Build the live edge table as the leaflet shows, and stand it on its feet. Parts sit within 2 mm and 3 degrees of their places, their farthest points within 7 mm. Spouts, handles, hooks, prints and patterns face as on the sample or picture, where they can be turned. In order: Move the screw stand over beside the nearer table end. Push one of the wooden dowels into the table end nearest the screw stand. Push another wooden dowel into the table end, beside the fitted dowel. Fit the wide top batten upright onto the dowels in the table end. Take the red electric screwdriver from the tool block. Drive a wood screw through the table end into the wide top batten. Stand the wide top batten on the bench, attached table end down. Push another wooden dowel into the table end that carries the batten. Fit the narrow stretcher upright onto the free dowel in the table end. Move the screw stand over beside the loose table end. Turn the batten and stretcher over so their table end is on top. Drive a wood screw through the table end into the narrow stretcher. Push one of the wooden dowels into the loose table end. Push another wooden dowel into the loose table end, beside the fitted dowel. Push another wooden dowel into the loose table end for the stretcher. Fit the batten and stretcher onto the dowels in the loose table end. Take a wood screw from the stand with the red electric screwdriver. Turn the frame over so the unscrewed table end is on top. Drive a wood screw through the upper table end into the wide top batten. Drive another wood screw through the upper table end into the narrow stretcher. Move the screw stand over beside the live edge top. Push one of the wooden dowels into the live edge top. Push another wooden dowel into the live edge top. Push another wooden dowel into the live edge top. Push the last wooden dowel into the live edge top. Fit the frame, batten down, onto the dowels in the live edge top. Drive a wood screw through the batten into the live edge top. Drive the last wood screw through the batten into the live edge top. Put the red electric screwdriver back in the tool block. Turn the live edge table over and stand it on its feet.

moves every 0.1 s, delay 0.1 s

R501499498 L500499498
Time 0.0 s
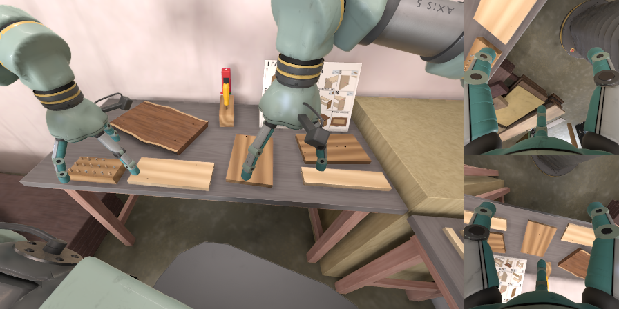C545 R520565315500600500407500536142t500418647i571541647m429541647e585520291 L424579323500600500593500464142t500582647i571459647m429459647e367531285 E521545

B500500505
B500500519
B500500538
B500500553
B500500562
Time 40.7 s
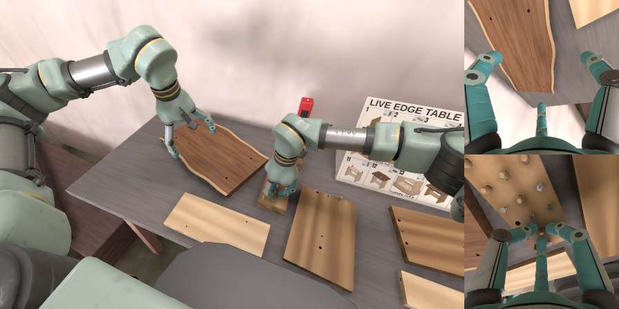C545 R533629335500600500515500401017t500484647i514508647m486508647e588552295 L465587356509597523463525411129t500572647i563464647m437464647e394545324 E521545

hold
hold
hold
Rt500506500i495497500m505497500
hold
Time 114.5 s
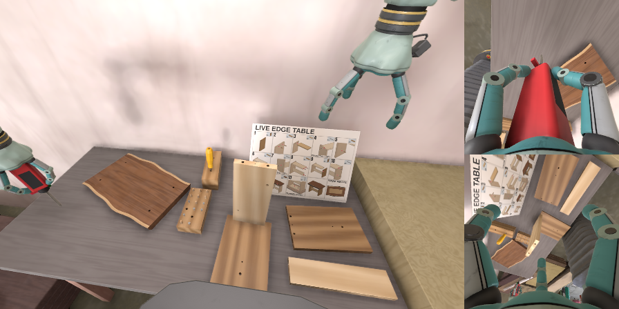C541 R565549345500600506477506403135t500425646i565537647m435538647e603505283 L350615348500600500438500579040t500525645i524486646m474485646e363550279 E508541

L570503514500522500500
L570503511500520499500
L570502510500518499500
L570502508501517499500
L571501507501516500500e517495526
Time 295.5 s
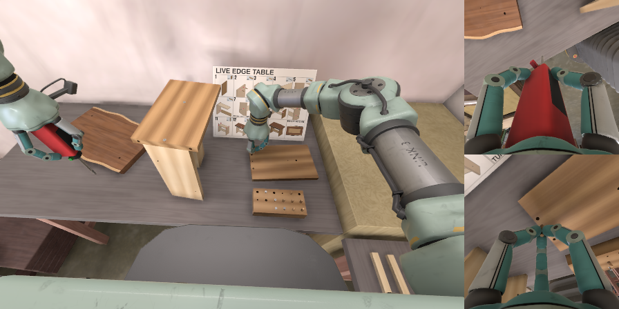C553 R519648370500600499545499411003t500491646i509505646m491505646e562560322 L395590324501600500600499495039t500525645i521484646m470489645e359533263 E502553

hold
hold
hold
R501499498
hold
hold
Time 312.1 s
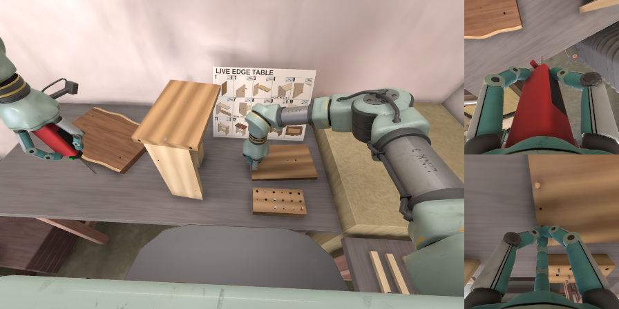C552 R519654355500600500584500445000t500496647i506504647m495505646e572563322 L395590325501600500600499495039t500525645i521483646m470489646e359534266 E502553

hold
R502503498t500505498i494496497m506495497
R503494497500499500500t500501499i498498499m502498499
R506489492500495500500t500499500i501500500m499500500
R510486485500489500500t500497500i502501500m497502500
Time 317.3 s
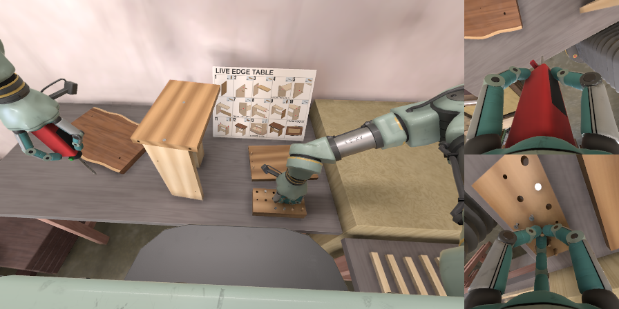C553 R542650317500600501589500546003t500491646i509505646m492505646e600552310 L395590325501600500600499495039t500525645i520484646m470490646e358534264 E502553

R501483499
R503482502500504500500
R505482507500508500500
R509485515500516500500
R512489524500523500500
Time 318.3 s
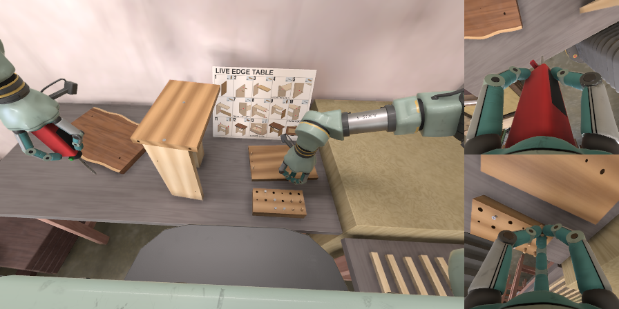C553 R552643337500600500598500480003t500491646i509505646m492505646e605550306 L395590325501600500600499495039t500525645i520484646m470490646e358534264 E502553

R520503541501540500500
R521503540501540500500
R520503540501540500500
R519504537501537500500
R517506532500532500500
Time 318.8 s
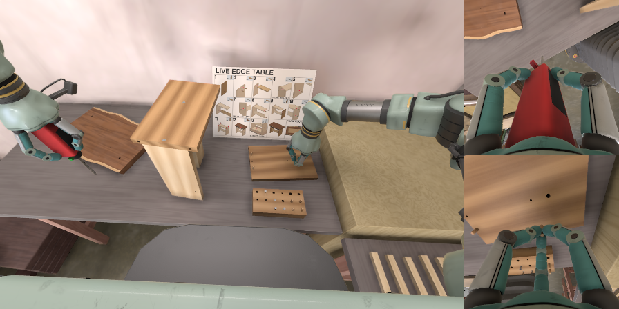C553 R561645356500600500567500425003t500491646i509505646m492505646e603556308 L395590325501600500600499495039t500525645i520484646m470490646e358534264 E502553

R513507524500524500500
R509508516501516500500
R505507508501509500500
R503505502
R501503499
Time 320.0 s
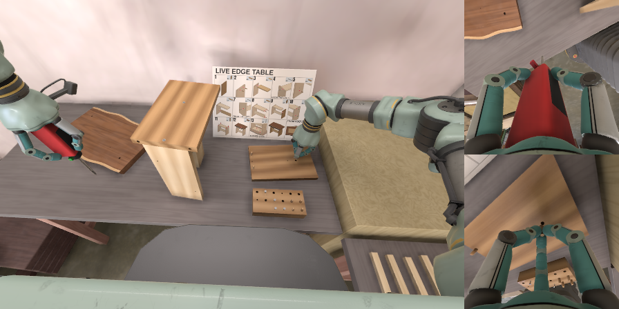C553 R564650364500600500546500411003t500491646i509505646m492505646e599561309 L395590325501600500600499495039t500525645i520484646m470490646e358534264 E502553

R501508498
R501507498
R501505498
R501503499
hold
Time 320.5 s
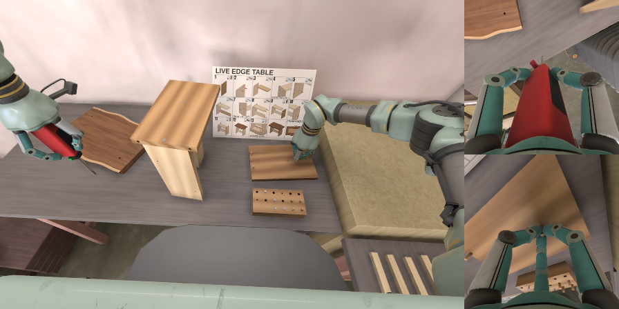C553 R564654364500600500546500411003t500491646i509505646m491504646e598563310 L395590325501600500600499495039t500525645i520484646m470490646e358534264 E502553

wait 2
Rt500504498i494497496m506497497
Rt500501499i498499499m502499499
R501499498t500499500i501500500m499500500
Rt500498500i502501500m498501500
Rt500497500i503502500m497502500
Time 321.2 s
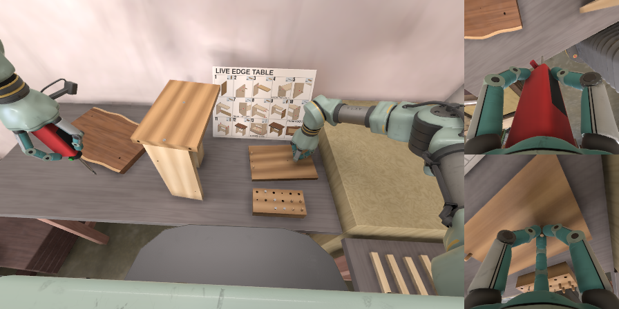C553 R564654364500600500546500411006t500489646i510506646m490505647e598563310 L395590325501600500600499495039t500525645i520484646m470490646e358534264 E502553

Rt500497500
hold
R501498499t500498500m499501500
R501497499
R501493499i501500500
R501488499
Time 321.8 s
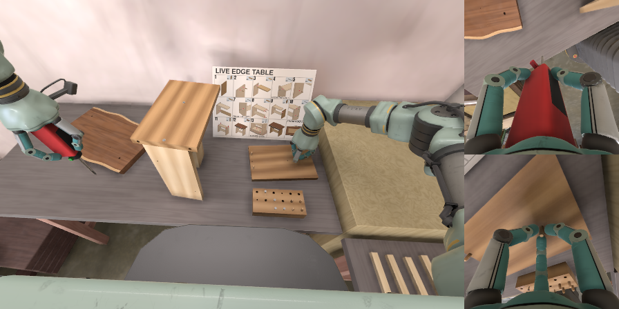C553 R564654364500600500546500411013t500486646i512507646m487507647e598563310 L395590325501600500600499495039t500525645i520484646m470490646e358534264 E502553

R501485499
R501485498
R501489498
Lt499469481i461524468m545523466
hold
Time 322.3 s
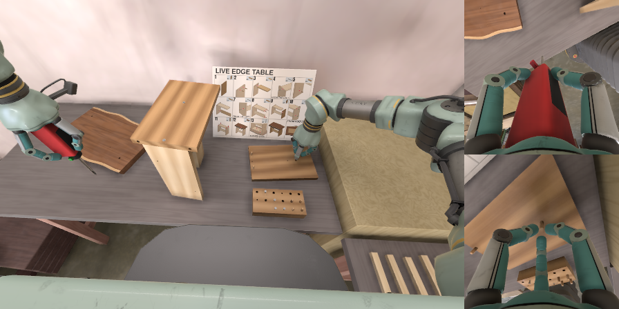C553 R564649364500600500546500411013t500486646i513507646m487507647e600560309 L395590325501600500600499495039t500525645i521484646m470490646e358534264 E502553

hold
Rt500503500i497499500m504498500
R501500498t500504500i496498500
Rm504498500
R501501498t500504501i496498501m505497500
R501502499t500504500i496498500m505498500
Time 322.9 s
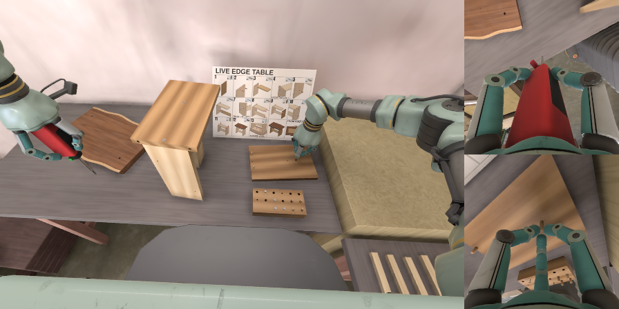C553 R565649364500600500546500411005t500490646i509505647m491505647e600560309 L395590325501600500600499495039t500525645i521484646m470490645e358534264 E502553

R501504499t500504500i496498500m505497500
R500506499i497498499m502499499
R501507498t500504498i495497497m506497496
R501508498t500505498i494497497m506496496
R501509498
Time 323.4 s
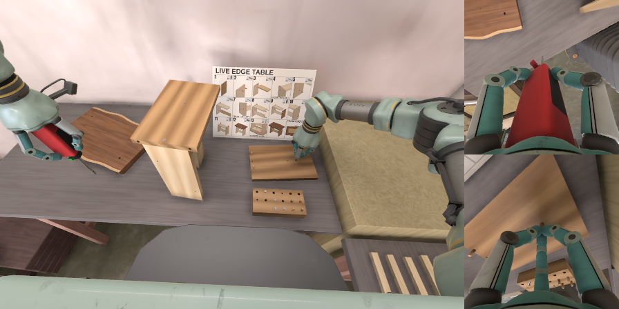C553 R564652364500600500546500411000t500493646i506503646m495503646e599562309 L395590325501600500600499495039t500525645i521484646m470490645e358534264 E502553

R501511499t500505497i493496496m508495496
R501513499
R502514499
R502514499t500505498
R502513499
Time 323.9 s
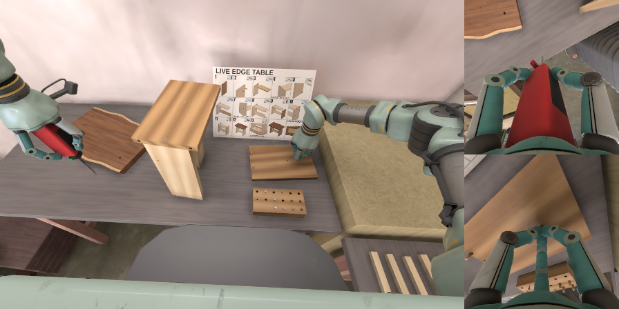C552 R565654365500600500545500411000t500494646i506503646m495503646e598564311 L395590325501600500600499495039t500525645i521484646m470490645e359534265 E502553

hold
hold
R502503499
R502494498
R502490499
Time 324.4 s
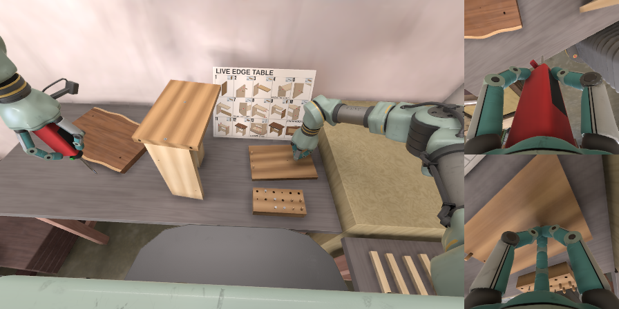C553 R565654364500600500546500411000t500494646i506503646m495504646e598563311 L395590325501600500600499495039t500525645i521484646m470490645e359534265 E502553

R501487499
R501486497t500506497i492496496m508495495
R500488496t500507496i491495495m509494494
R501492497t500508496i489494494m511493493
Rt500509495i488494493m512492492
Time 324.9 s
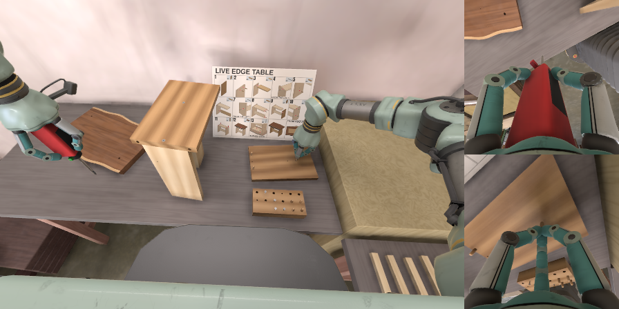C553 R564649364500600500546500411000t500493647i507503647m495504647e600560309 L395590324501600500600499495039t500525645i521484646m470490645e358534264 E502553

Rt500510495i487493492m513492492
Rt500511494i486493491m514491491
Rt500505497i493497496m506495496
Rt500503498i496498497m504497497 B500501500
Rt500503498 B501508500
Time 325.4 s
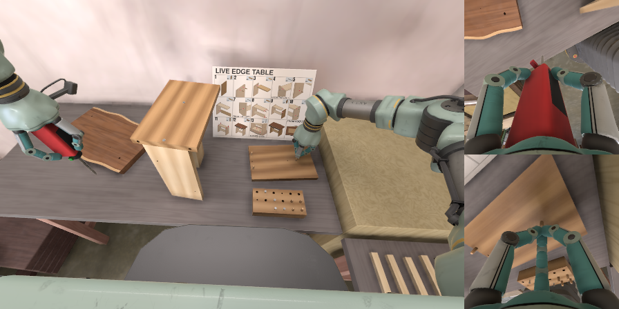C553 R564649363500600500546500411000t500493647i507503647m494504647e599560309 L395590325501600500600499495039t500525645i521484646m470490645e358534263 E502553

Rt500503498i496498498 B502521500
B503534499
B504544499
B505550500
B505550500
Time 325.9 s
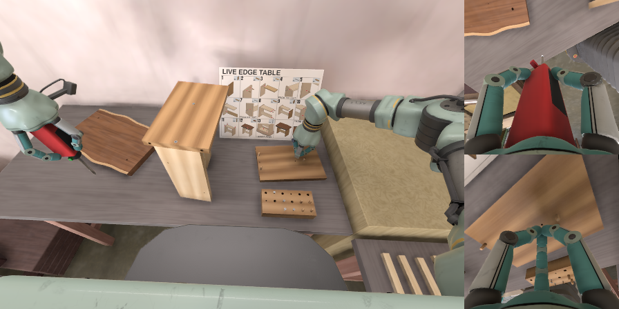C553 R563649364500600500546500411000t500492646i507503647m494504647e598560310 L394590325500600500600500495039t500525645i521484646m470490645e357534264 E502553

B504543500
B503532500
B501517500
hold
hold
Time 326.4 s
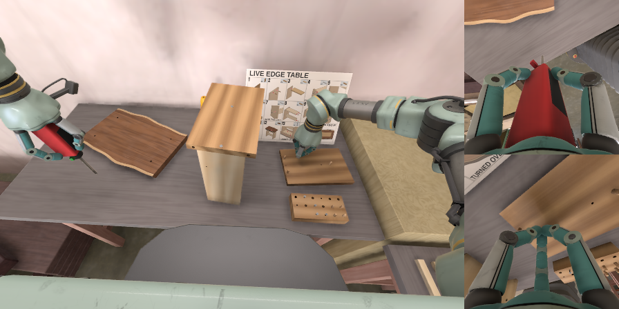C553 R567649363500600500546500411000t500492646i507503647m494504647e603560308 L397591324501600500600499495039t500525645i521484646m470490645e361533264 E502553

hold
hold
hold
Rm505498497
hold
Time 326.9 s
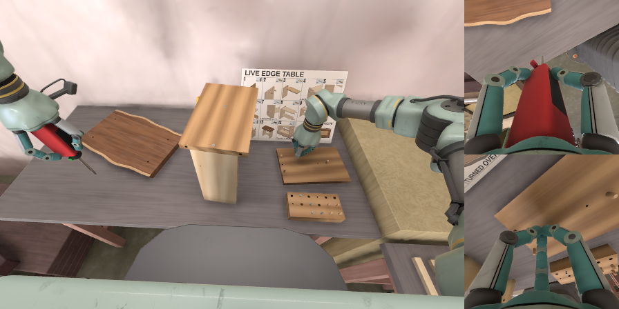C553 R564649364500600500546500411000t500492646i507503647m494504647e600560309 L395590325501600500600499495039t500525645i521484646m470490645e358534264 E502553

hold
hold
hold
hold
R497493499498503502500t500502499m504498498
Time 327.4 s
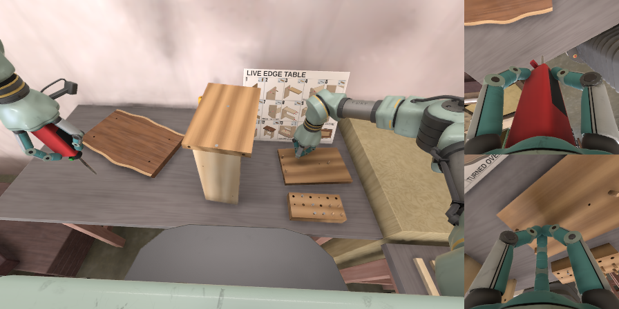C553 R565649364500600500546500411000t500492646i507503647m494504647e599560309 L395590325500600500600500495039t500525645i521484646m470490645e358534264 E502553

R492486498495507503500t500486504i510506503m489506504
R486475498491513507500t500456506i538522506m461522506
R481467497488518510500t500442503i555533501m443533501
R477461496484524512500t500447497i549529497m450529497
R473460493480528513500t500468494
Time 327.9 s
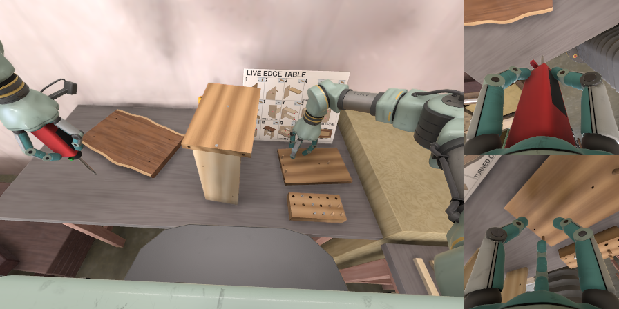C553 R558638363487598487525490404108t500438651i553531651m447531651e597557311 L395590325501600500600499495039t500525645i521484646m470490645e358534264 E502553

R471467488478530513500m488507495
R470476484477530513500t500496498i504502498m496501498
R471487480475530511500i501501499m499500499
R472495477474529510500
R472499475473529508500
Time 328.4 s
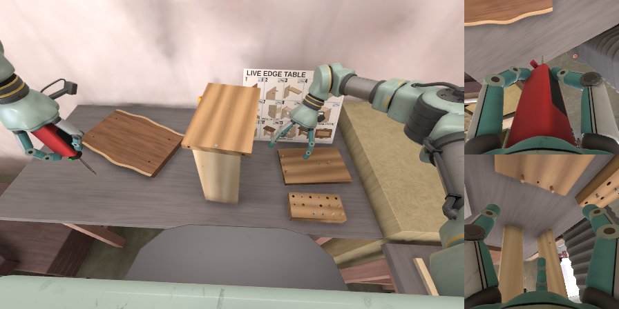C553 R543628355458583465484455412135t500424647i565538647m435538647e594560312 L395590325501600500600499495039t500525645i521484646m470490645e358534264 E502553

R474501474473528507500
R475500474471528506500
R477501475470527505500
R477500476470526505500
R479501478469525504500
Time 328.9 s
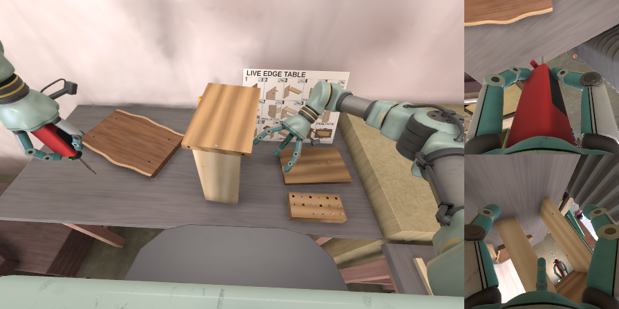C553 R530628344433560456459421455135t500424647i565538647m435538647e597571308 L395590325501600500600499495039t500525645i521484646m470490645e358534264 E502553

R481500481468524503500
R483501484467523503500
R485500486467523502500
R486501486466522502500
R487500486466521502500
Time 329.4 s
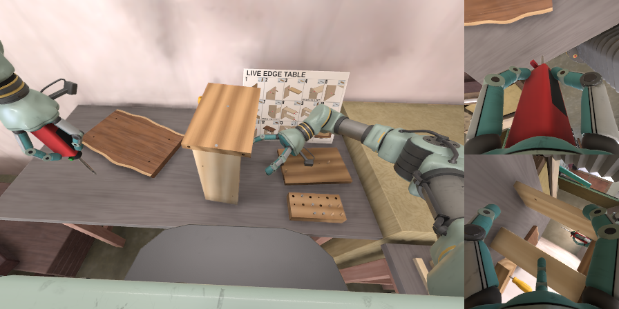C553 R521628337415534460457412518135t500424647i565538647m435538647e601582302 L395590325501600500600499495039t500525645i521484646m470490645e358534264 E502553

R489500486465520502500
R491500485465519501500
R492500483464518501500 Lt500469482i460522469
R493500480464517502500
R495500477463517502500
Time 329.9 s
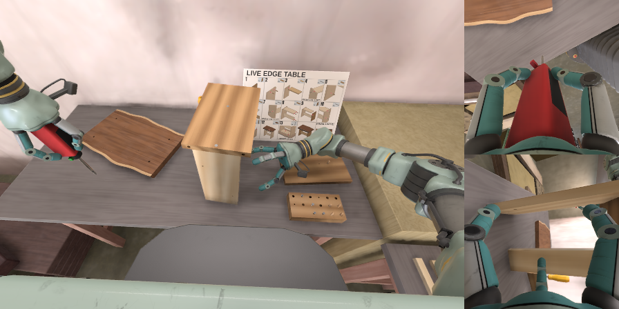C553 R516628332405515473470434569135t500424647i565538647m435538647e608590292 L395590325501600500600499495039t500525645i521484646m470490645e358534264 E502553

R496500473463516502500
R498500470464516502500
R498499470467514503500
R499499472471512503500
R499499479478509502500
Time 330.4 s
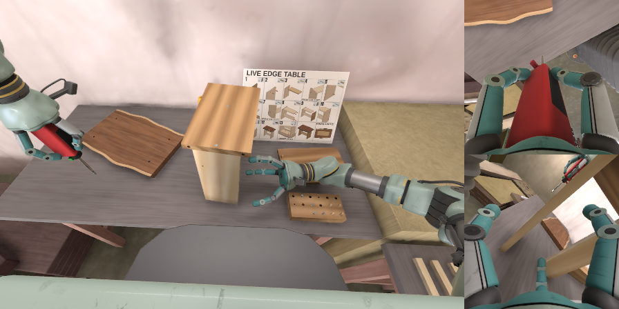C553 R514628320400501495495487599135t500424647i565538647m435538647e617594279 L395590325501600500600499495039t500525645i520484646m470490645e358534264 E502553

R500500486486506501500
R500499493493503501500
hold
hold
R501499498
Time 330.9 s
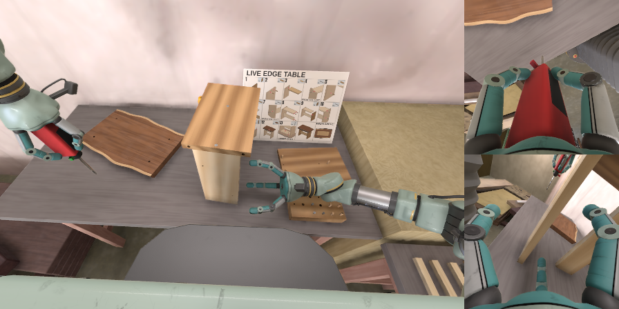C553 R513628316400500501501500600135t500424647i565538647m435538647e619595275 L395590325501600500600499495039t500525645i521484646m470490645e358534264 E502553

hold
hold
R498498499
R493498500
R486499501
R480499502
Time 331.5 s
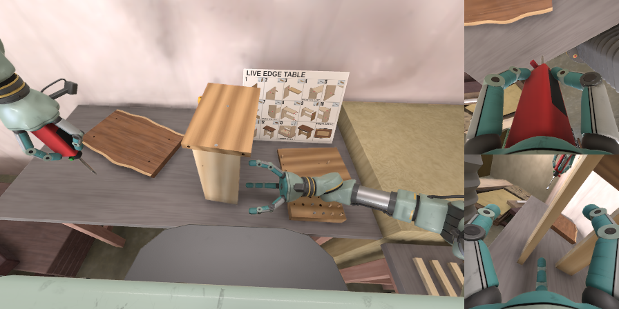C553 R511628317400500501501500600135t500424647i565538647m435538647e618595276 L395590325501600500600499495039t500525645i521484646m470490645e358534264 E502553

R473499503
R469498503
R468499502
R470499501
R474499499500500499500
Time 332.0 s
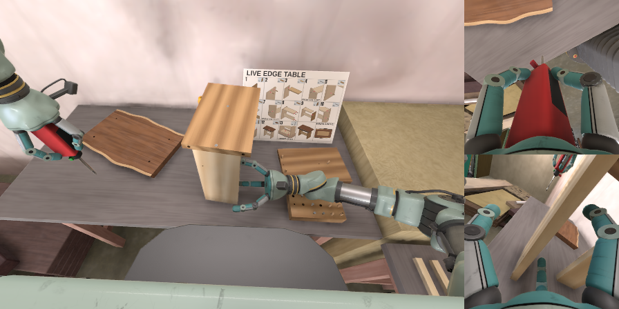C553 R499628318400500501501500600135t500424647i565538647m435538647e610600282 L395590325501600500600499495039t500525645i521484646m470490645e358534264 E502553

R479498496
R485498494
R490498493
R494499494
R497499495
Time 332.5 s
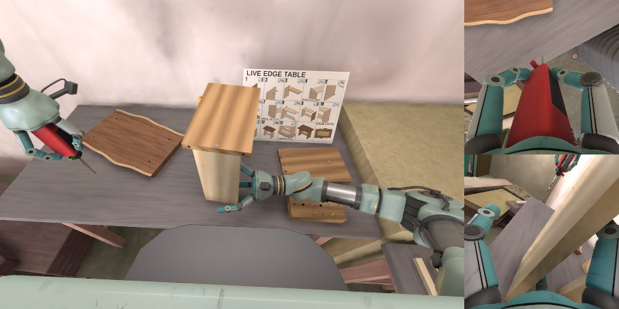C553 R490628317400500501501500600135t500424647i565538647m435538647e606602284 L395590325501600500600499495039t500525645i521484646m470490645e358534264 E502553

Li461523469
hold
hold
Rt500508500i496497500m504498500
Rt500522504
Rt500535504m504497500
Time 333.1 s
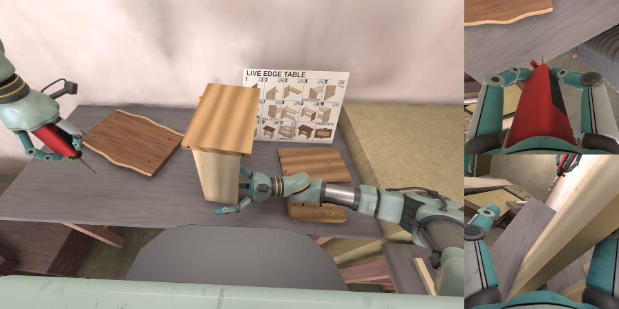C553 R489628316400500501501500600126t500432648i563537647m437537647e606602284 L395590325501600500600499495039t500525645i521484646m470490645e358534264 E502553

Rt500535501i496497500m504496499
Rt500538495i495497500m504495499
Rt500539486i495496500
Rt500537481m501495500
Rt500533474i500498501m498497501
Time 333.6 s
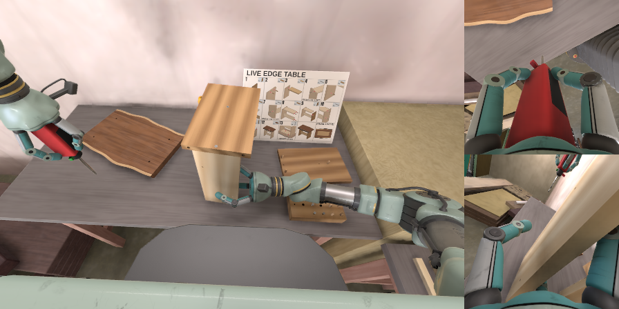C553 R489628316400500501501500600084t500487642i559534646m441534646e606602284 L395590325501600500600499495039t500525645i521484646m470490645e358534264 E502553

Rt500526476i503499502m496499502
Rt500521478i504500502m498500503
Rt500520480i505499501m499498502
Rt500518482i505495501m501495503
hold
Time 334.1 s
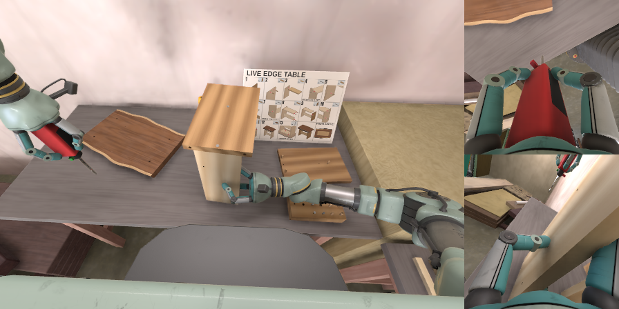C553 R489628316400500500500500600089t500508629i563540647m436540647e606602285 L395590325501600500600499495039t500525645i521484646m470490645e359534265 E502553

hold
hold
hold
R503497501502501500500
R503495501503502500500
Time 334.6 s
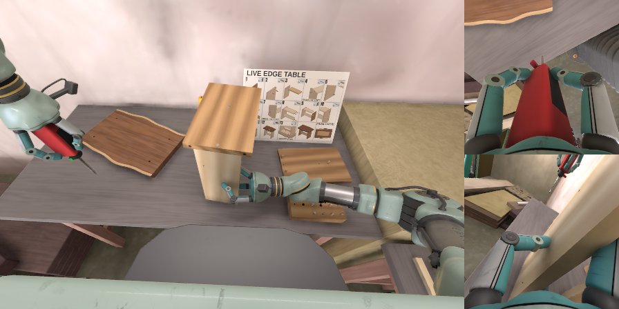C553 R489628316400500499499500600092t500508629i566541647m436541648e606602285 L395590325501600500600499495039t500525645i521484646m470490645e359534264 E502553

R503491501506502500500
R502486500509501500500i497493499m500495498
R501480499511500500500i501490499m495495497
R501475498511500500500i505482499m493496495
R504471498510501500500i499479502m497495497
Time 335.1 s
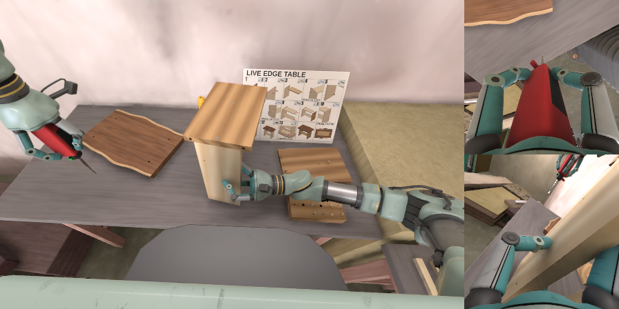C553 R490622316400500500500491600096t500510628i560552643m430536644e607600284 L395590324501600500600499495039t500525645i521484646m470490645e358534263 E502553

R508467497510501501500i495476504m504496499
R518467498509501502500i490473505m514495502
R527469498507501504500
R538473498506502505500
R544475498506503507500
